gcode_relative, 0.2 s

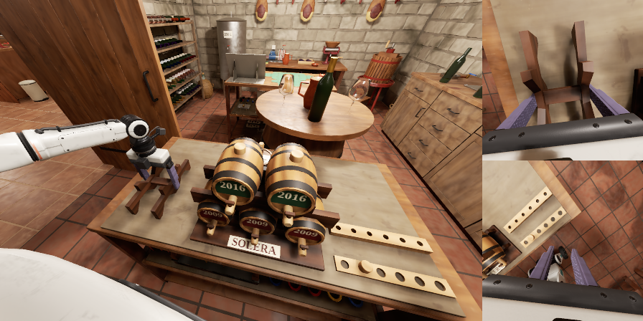R 320 -389 270, 0 0 -100, -64 -77 0, 42. L 436 470 51, 0 0 -100, 16 -99 0, 112. Base. Head 20 42. Camera 149 29 555, 70 25 -67, 34 -94 0

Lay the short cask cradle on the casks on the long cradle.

T2 G91 G1 X0.6 Y-6.8 Z30.8 A0.0 B0.0 C-1.0 S101.8
